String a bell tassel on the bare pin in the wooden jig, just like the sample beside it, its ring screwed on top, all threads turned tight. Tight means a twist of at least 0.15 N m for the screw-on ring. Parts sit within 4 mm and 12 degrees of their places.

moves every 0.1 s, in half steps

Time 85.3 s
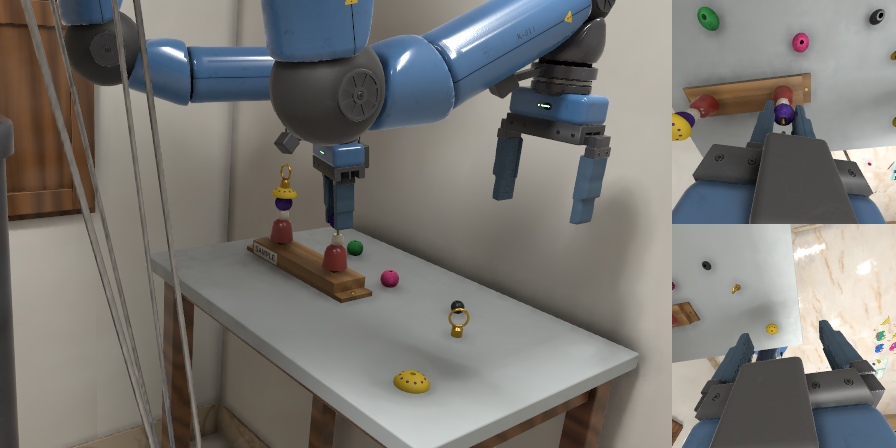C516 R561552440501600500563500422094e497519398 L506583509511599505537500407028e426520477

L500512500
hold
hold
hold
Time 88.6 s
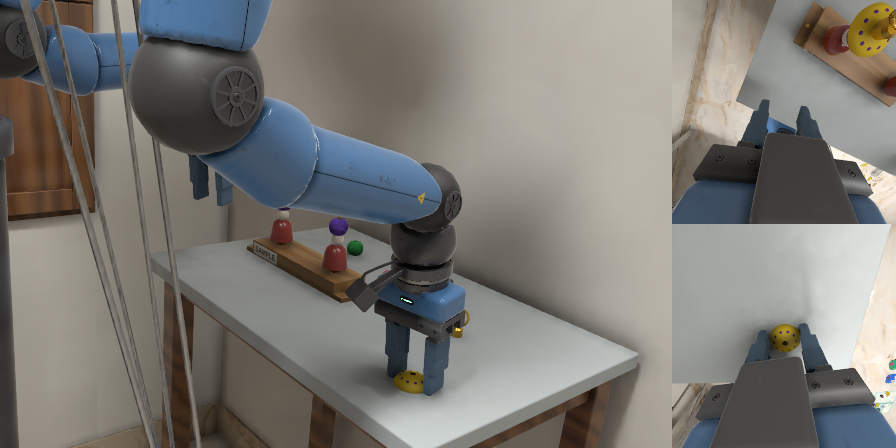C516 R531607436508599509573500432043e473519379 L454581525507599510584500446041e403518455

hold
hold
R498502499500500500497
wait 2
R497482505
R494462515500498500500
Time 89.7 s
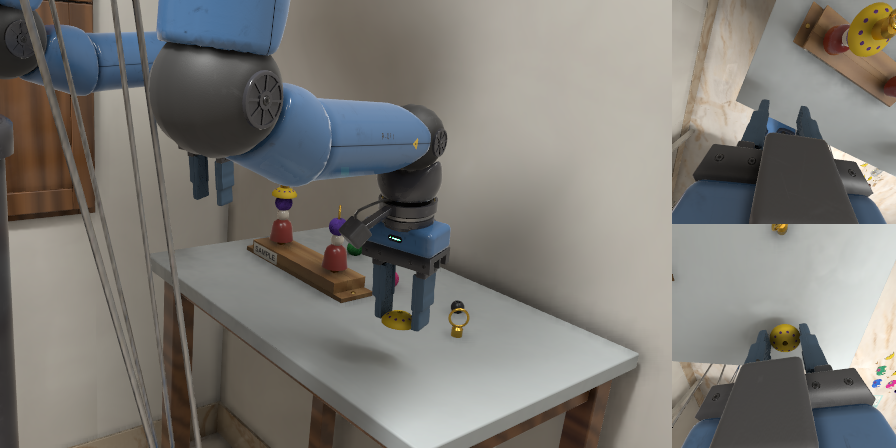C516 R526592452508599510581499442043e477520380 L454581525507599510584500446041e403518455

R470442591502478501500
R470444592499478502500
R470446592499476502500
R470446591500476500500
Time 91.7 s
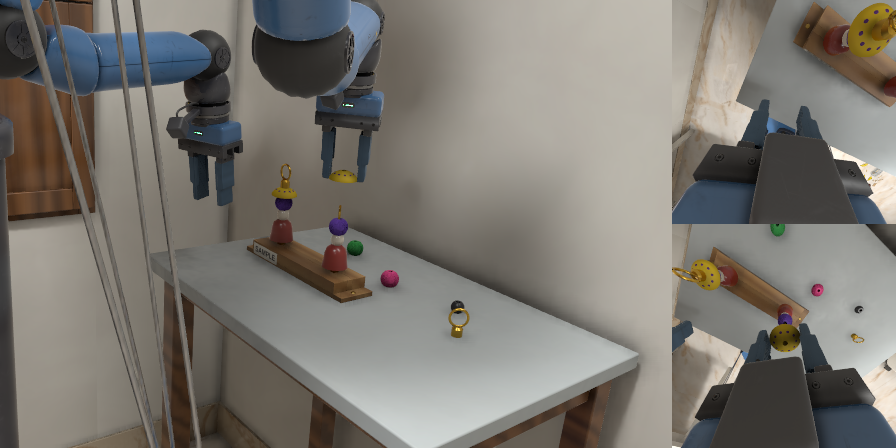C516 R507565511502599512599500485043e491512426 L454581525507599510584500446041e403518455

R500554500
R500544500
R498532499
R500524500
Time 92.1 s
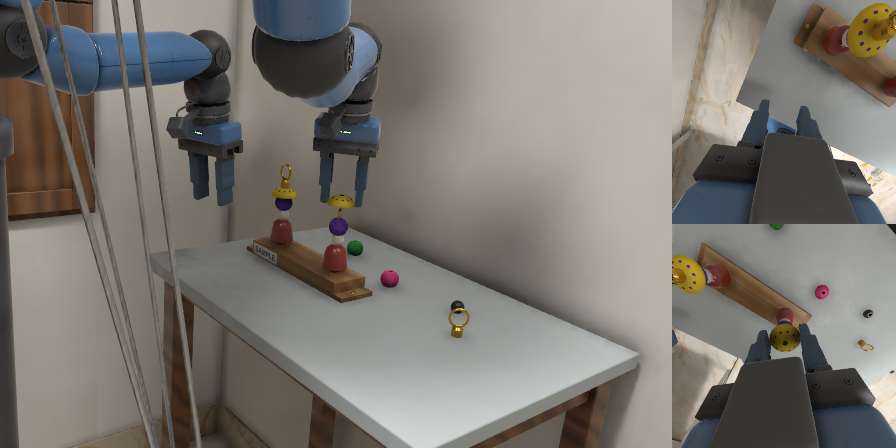C516 R507574511502599512599500485043e491512425 L454581525507599510584500446041e403518455

R500524500
R500524500
R500522500500500500513
R500512500
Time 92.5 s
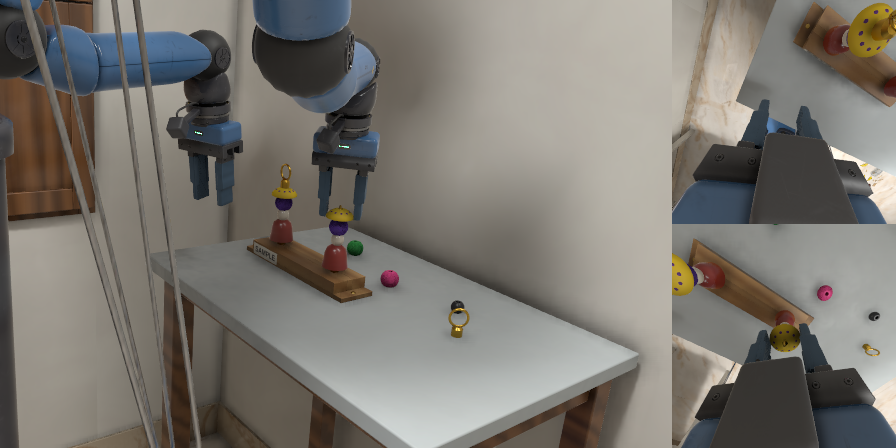C516 R507579511502599511599500485044e491512426 L454581525507599510584500446041e403518455

hold
hold
hold
hold
R501478498
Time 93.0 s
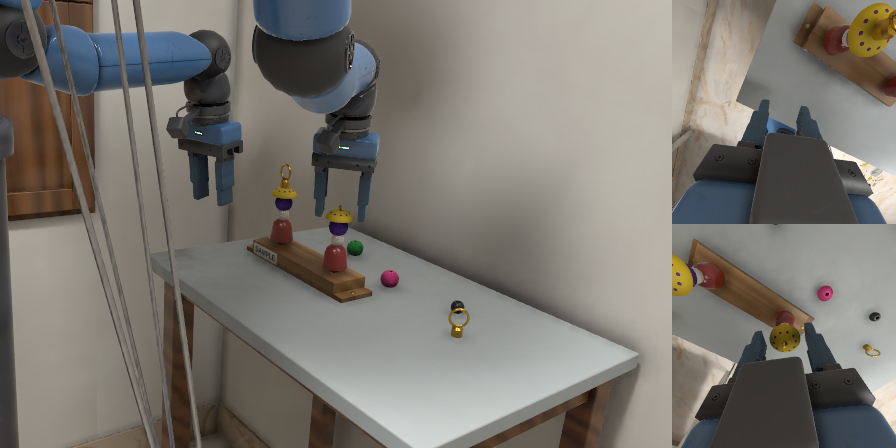C516 R507579511502599512599500486056e491512426 L454581525507599510584500446041e403518455

R501458498
R506456492
R516468483500494500486
R536486467498470499500
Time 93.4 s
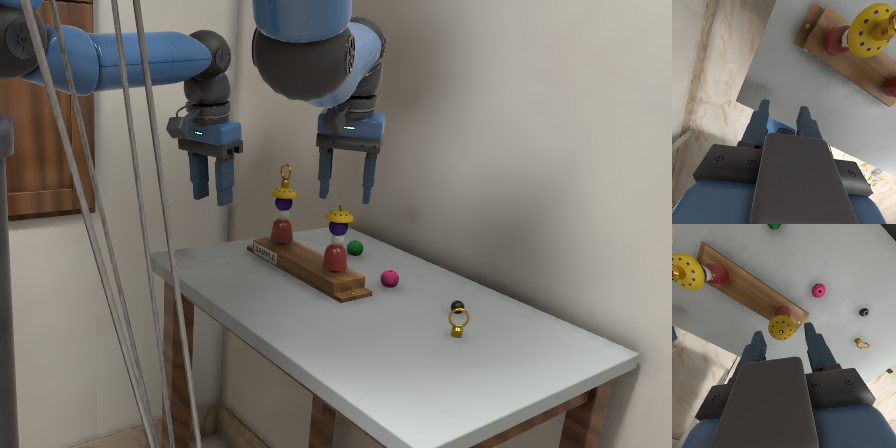C516 R508570509501599512599500487056e491513424 L454581525507599510584500446041e403518455

R556502450496444500500
R568516439496428500500
R572524436494420499500
R573530434495418497500
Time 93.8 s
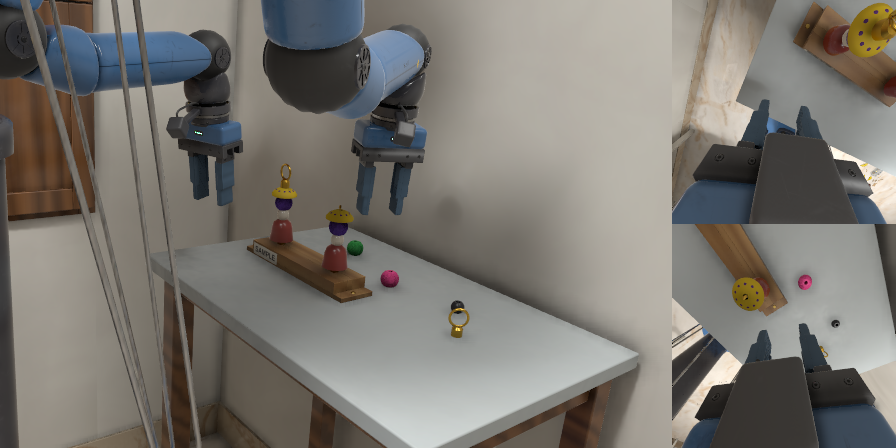C516 R522573497497600508593500537042e495515418 L454581525507599510584500446041e403518455

R571534433495418497500
R570536435496418495500
R569538437497418494500
R571542438497418494500
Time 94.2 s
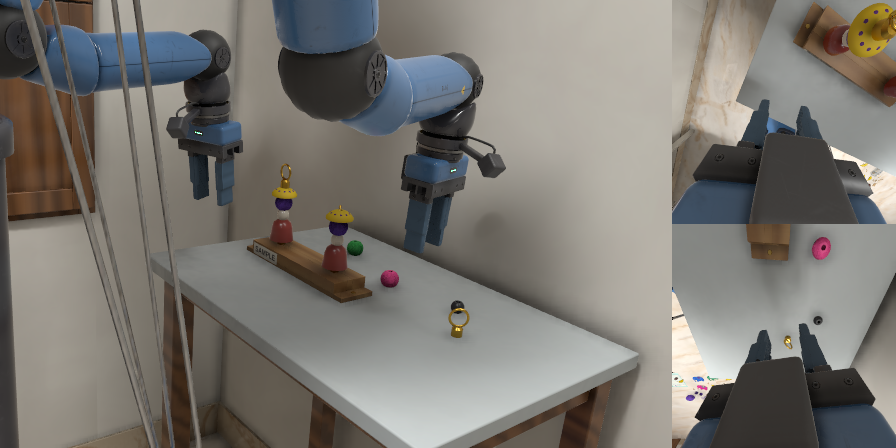C516 R538581482496600502555500584042e498516413 L454581525507599510584500446041e403518455

R566548442497420494500
R553550455498436495500
R535550468500456496500
R517550484500478496500
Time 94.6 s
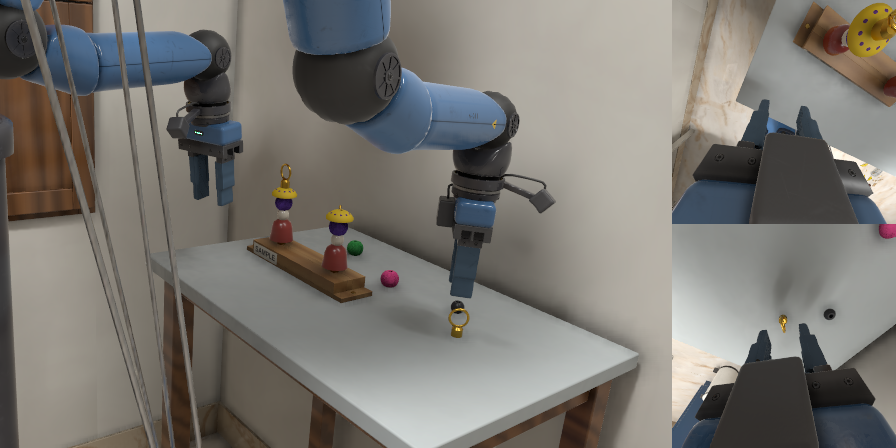C516 R550592472499600500510500600042e501516411 L454581525507599510584500446041e403518455

R504548497501492498500
R499542502
R500534500
R500518500
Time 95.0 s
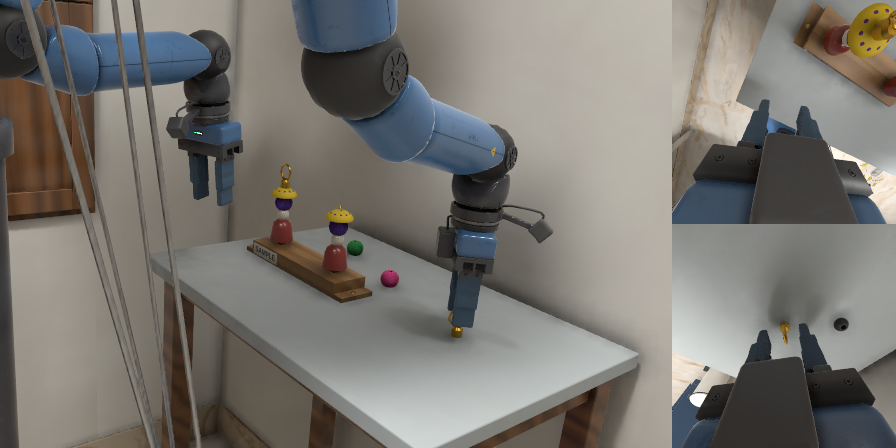C516 R550602472500600500506500600042e503515413 L454581525507599510584500446041e403518455

hold
hold
hold
R500500500
hold
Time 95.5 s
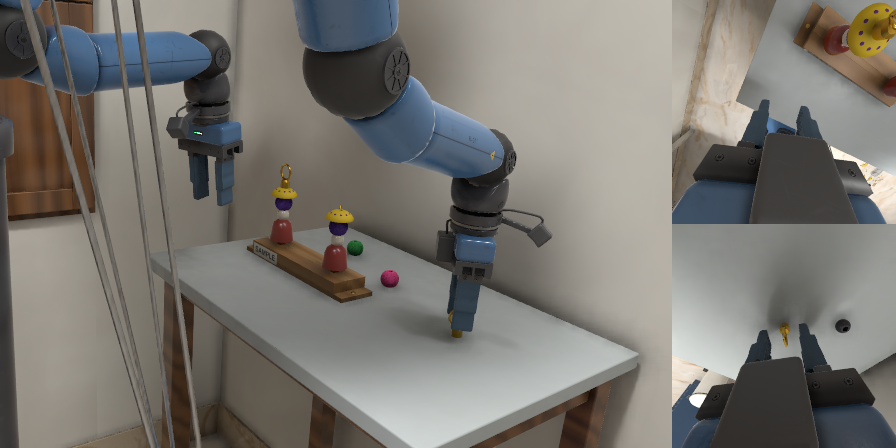C516 R550602472500600500506500600042e503515413 L454581525507599510584500446041e403518455

R500502500
R499506502
R499508502500502500460
R497504501500502500460
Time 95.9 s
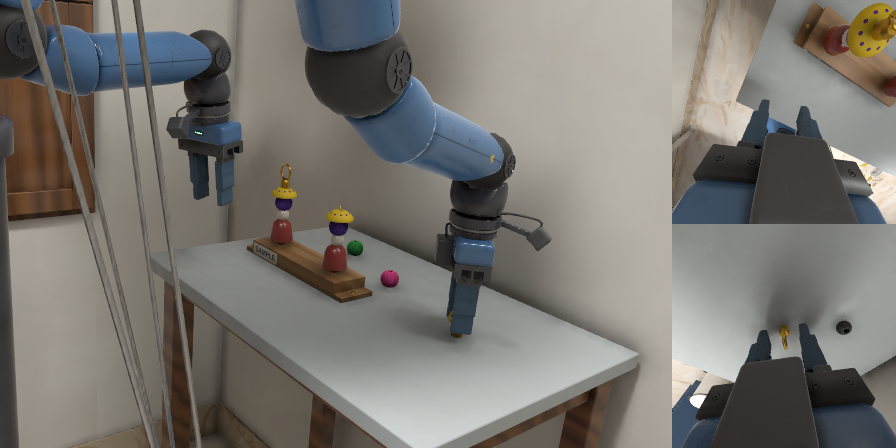C516 R550604472500600500507500600042e504514414 L454581525507599510584500446041e403518455

R500500500500500500460
R500498500
hold
R500500500500500500471
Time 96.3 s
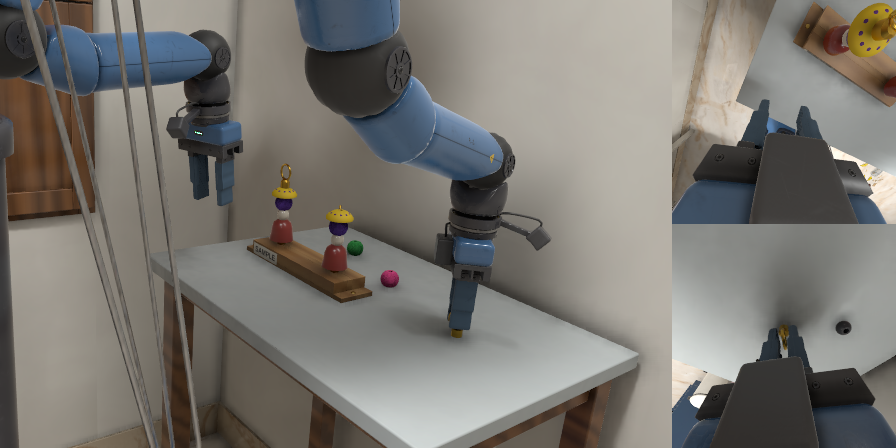C516 R550604472500600500507500600007e504514414 L454581525507599510584500446041e403518455

hold
hold
hold
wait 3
R496480503
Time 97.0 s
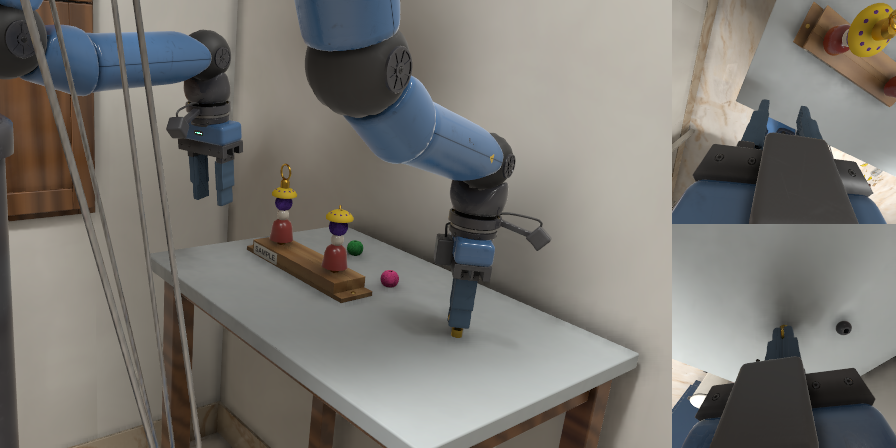C516 R550604472500600500507500600004e504514414 L454581525507599510584500446041e403518455

R489458508500496500500
R475442518500480500500
R461434531500464500500
R451432542500454500500
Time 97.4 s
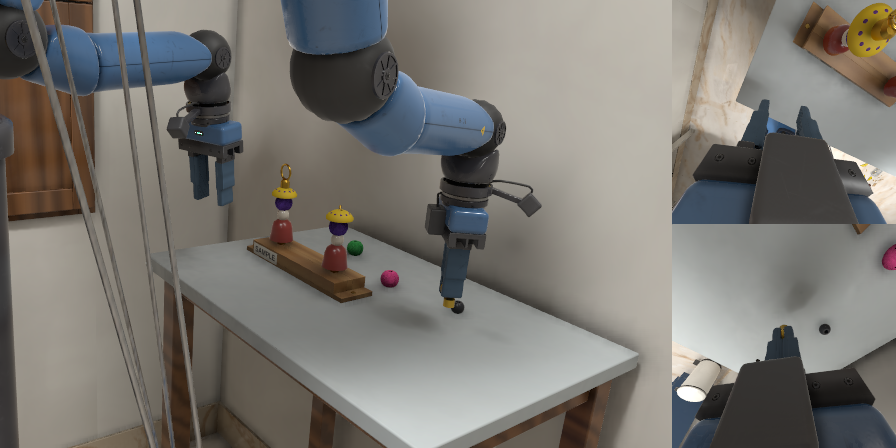C516 R545592476500600501492500600004e500516412 L454581525507599510584500446041e403518455

R444434547500450500500
R442438551499448502500
R441442553499448502500
R438446553500450500500
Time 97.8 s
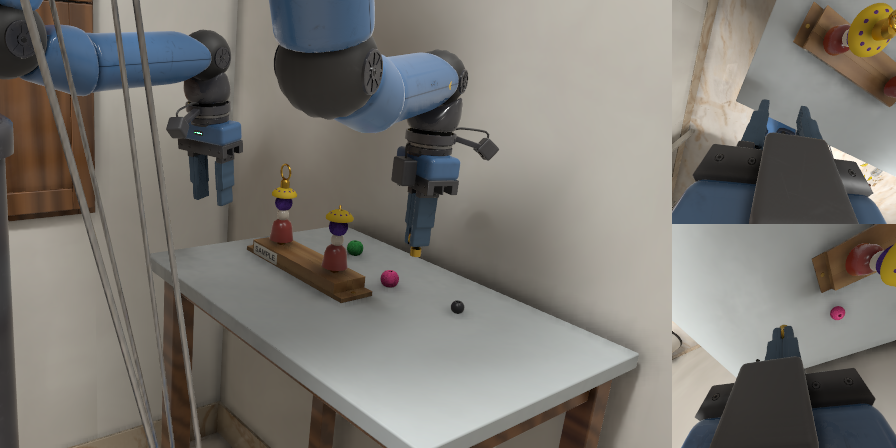C516 R532578487500600500455500589004e497515415 L454581525507599510584500446041e403518455

R435450554500450500500
R434452556499448502500
R434456558499448502500
R435460559502452501500
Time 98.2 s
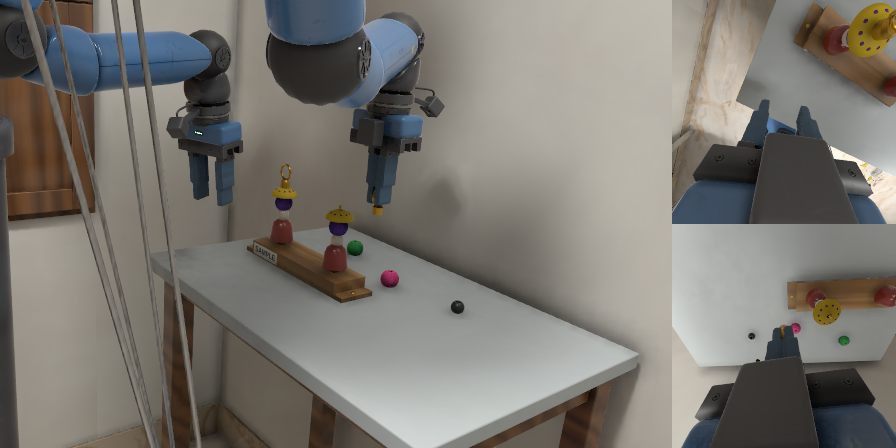C516 R518568499500600500424501565004e494513423 L454581525507599510584500446041e403518455

R438466553502456501500
R452476540500470500500
R467484528500484500500
R484492514
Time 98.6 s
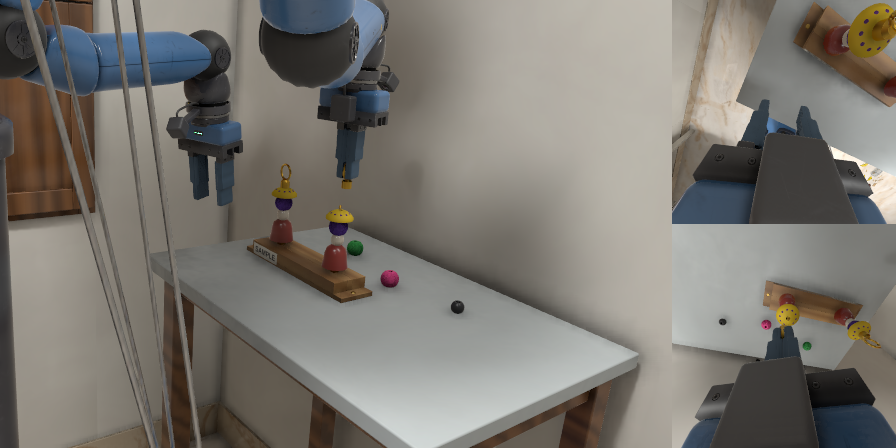C516 R507562509501600500411501545004e492510430 L454581525507599510584500446041e403518455

R494498503
hold
hold
R500518500
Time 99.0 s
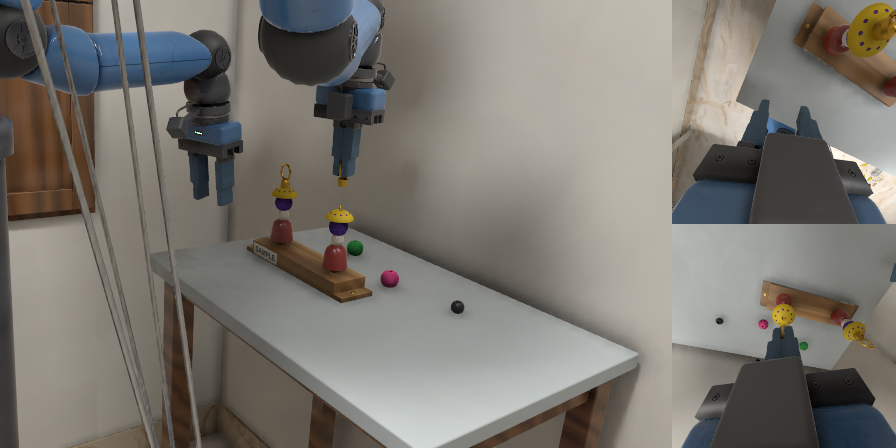C516 R506562509500600500411500545004e491510431 L454581525507599510584500446041e403518455

R498536499500498500500
R499536497
R500526500
R500520500
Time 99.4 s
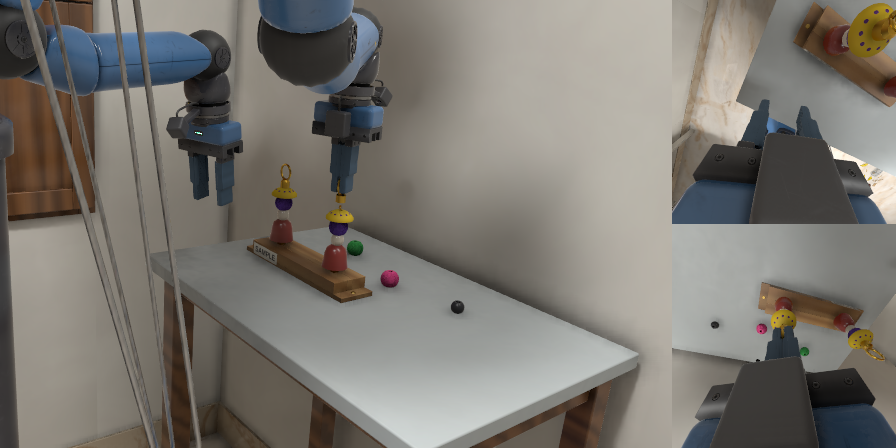C516 R506569509500600500410500544004e491510431 L454581525507599510584500446041e403518455

R500516500
hold
R500502500
hold
hold
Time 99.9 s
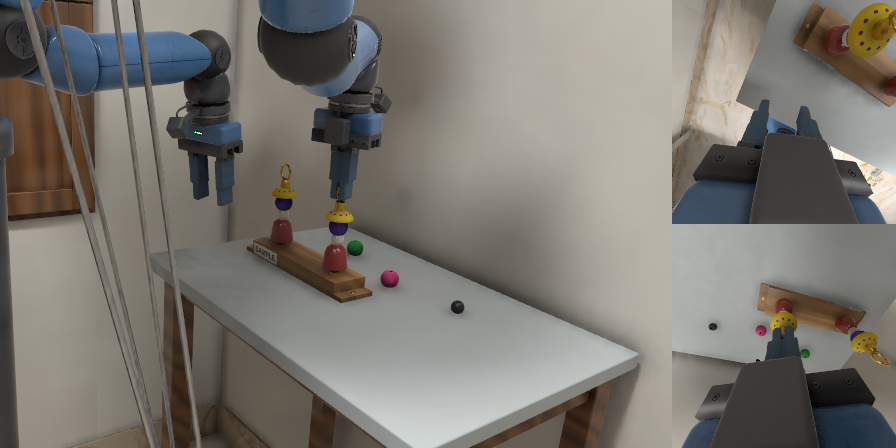C516 R506571509500600500410500544004e491510431 L454581525507599510584500446041e403518455

R500502500500550500500
R500502500500598500500
R500502500500616500500
R500502500500612500500
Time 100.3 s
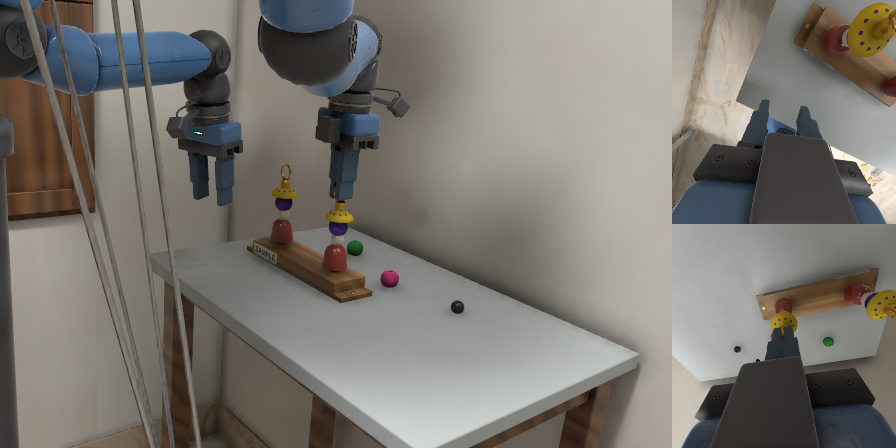C516 R506571509500600500449500586004e491510431 L454581525507599510584500446041e403518455

R500502500500584500500
R500502500500556500500
R500502500500544500500
R500502500500540500500
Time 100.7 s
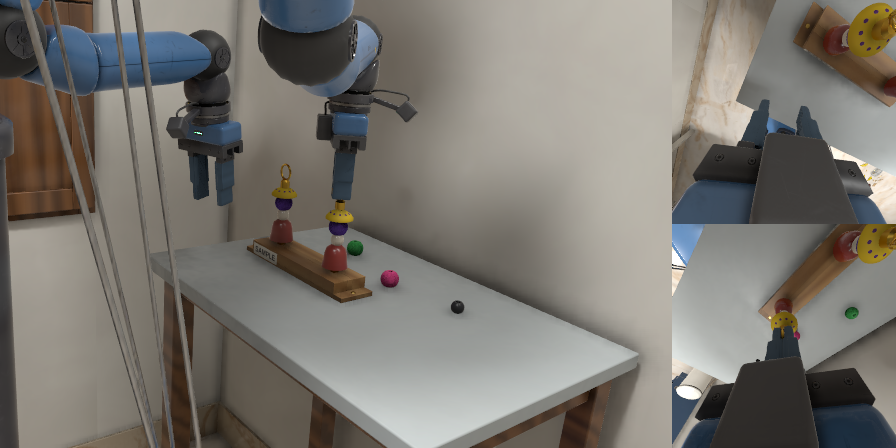C516 R506571509500600500496500600004e491510431 L454581525507599510584500446041e403518455

R501502498500538500500
R501502498500544500500
R500502500500572500500
R500502500500602500500
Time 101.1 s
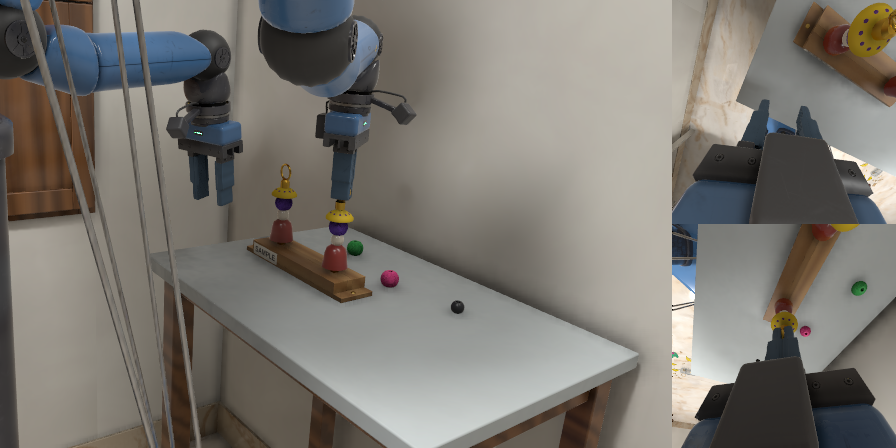C516 R506571509500600500535500594004e491510431 L454581525507599510584500446041e403518455

R500502500500614500500
R500502500500616500500
R500502500500618500500
R500502500500618500500
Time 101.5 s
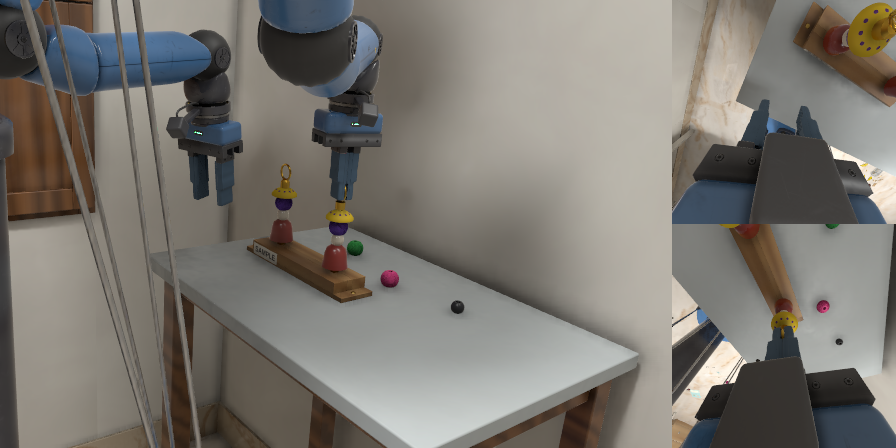C516 R506571509500600500594500534004e491510430 L454581525507599510584500446041e403518455

R500502500500618500500
R500502500500618500500
R500502500499618502500
R500502500499618502500
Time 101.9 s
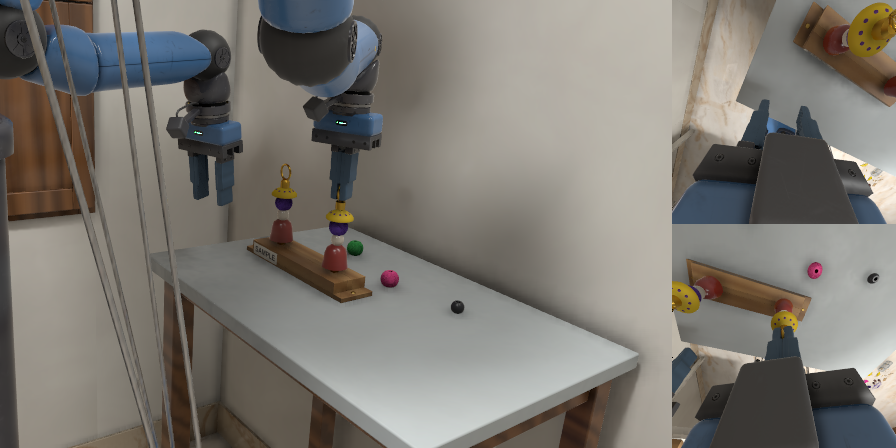C516 R506571509500600500586500449004e491510431 L454581525507599510584500446041e403518455

R498502499500616500500
R498502499500616500500
R498502499500618500500
R500502500499618502500
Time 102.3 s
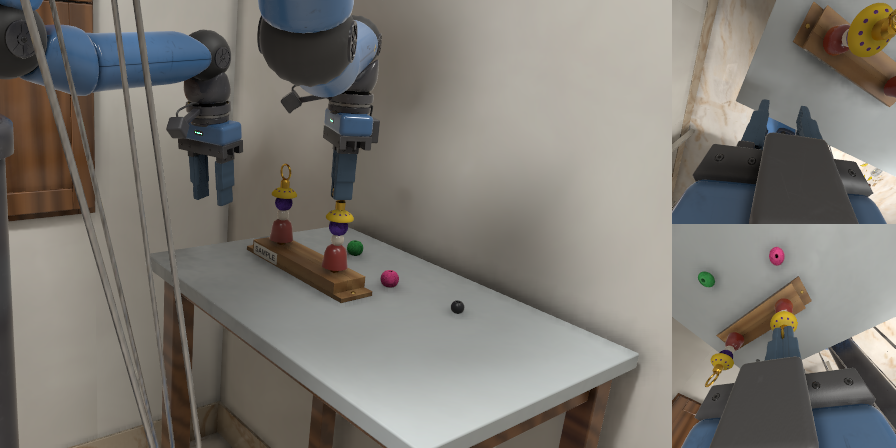C516 R506571509501600500516500401004e491510431 L454581525507599510584500446041e403518455

R500502500499618502500
R498502499500616500500
R498502499500616500500
R498502499502618501500
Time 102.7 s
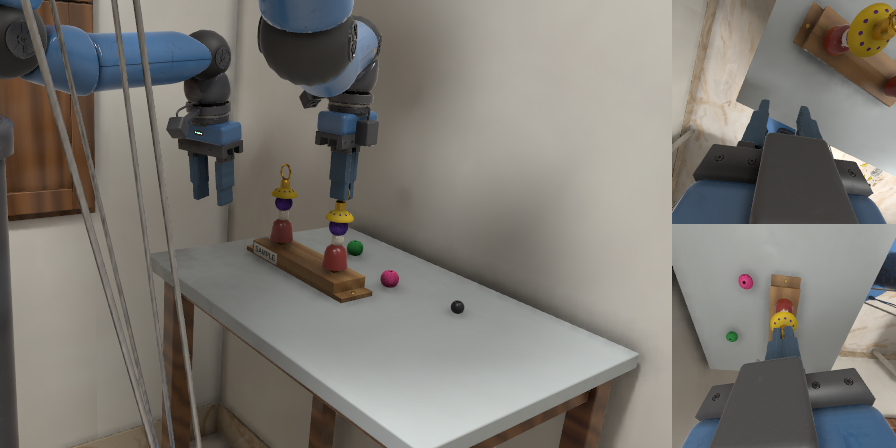C516 R506571509501600500434500425004e491510431 L454581525507599510584500446041e403518455

R500502500502618501500
R500502500500610500533
R500502500500568500500
R500502500502524501500
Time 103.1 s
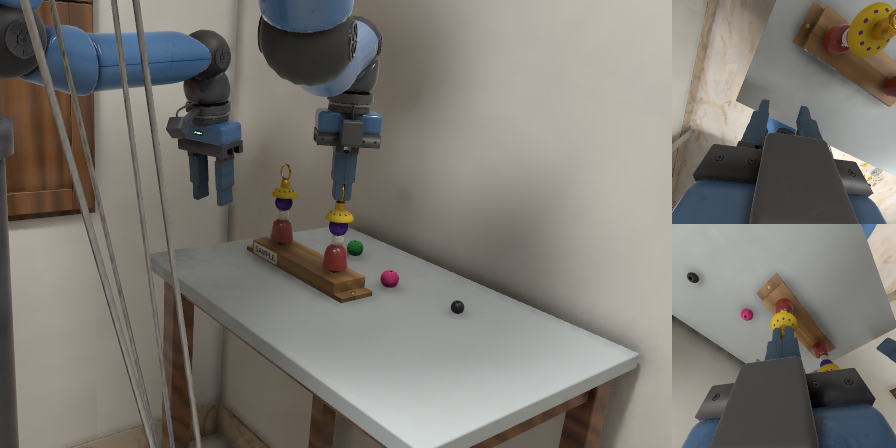C516 R506571509500600500401500488004e491510431 L454581525507599510584500446041e403518455

hold
hold
hold
hold
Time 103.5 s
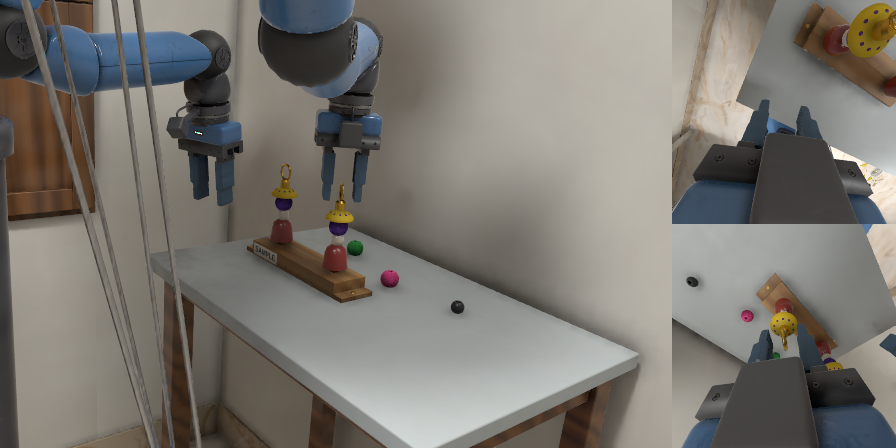C516 R506571509500600500401500490037e491510430 L454581525507599510584500446041e403518455

hold
hold
hold
R500498500500450500500
R500498500500402500500
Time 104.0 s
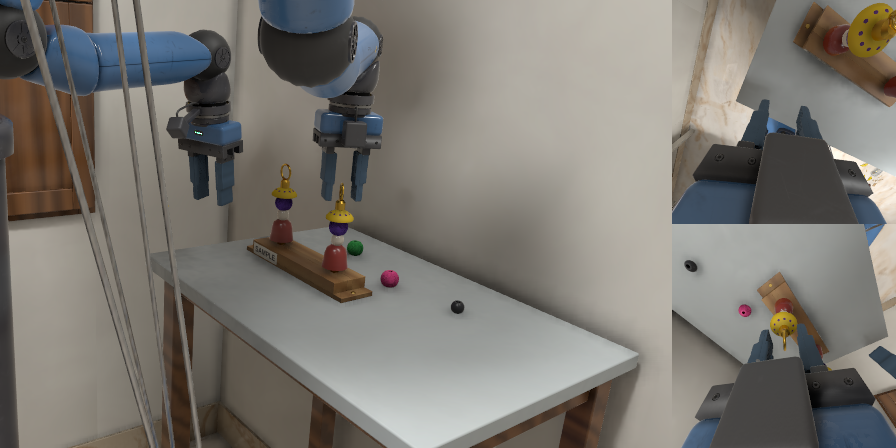C516 R506571509500600500406500465037e491510430 L454581525507599510584500446041e403518455

R500500500500386500500
R500500500500384500500
R500500500500384500500
R500498500500384500500
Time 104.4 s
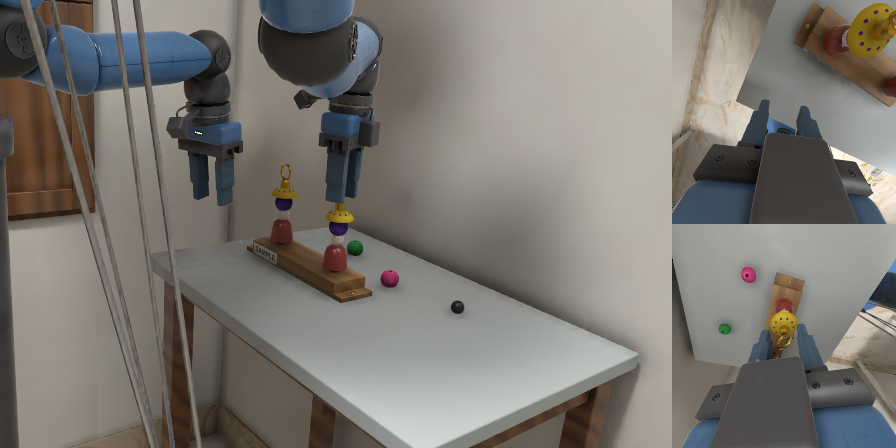C516 R506571509500600500467500406037e491510431 L454581525507599510584500446041e403518455

R498498499500384500500
R500500500500384500500
R500500500500384500500
R500500500500384500500
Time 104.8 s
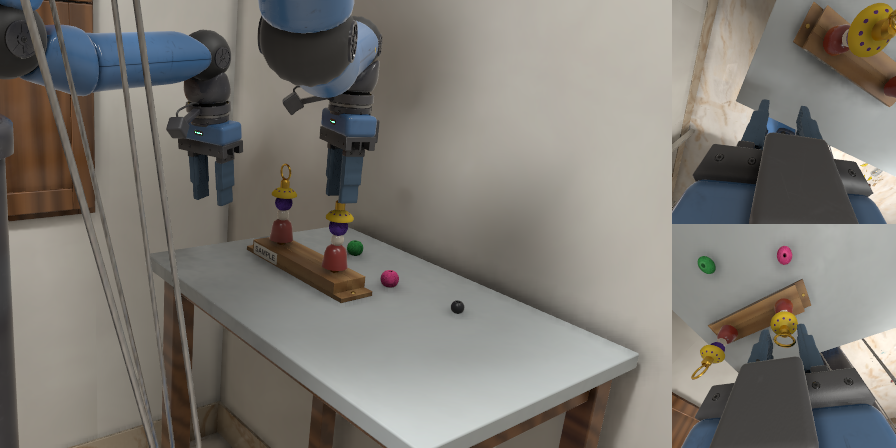C516 R506571509500600500551500414037e491510431 L454581525507599510584500446041e403518455

R500500500500384500500
R500500500500384500500
R500500500500382500500
R500500500500382500500
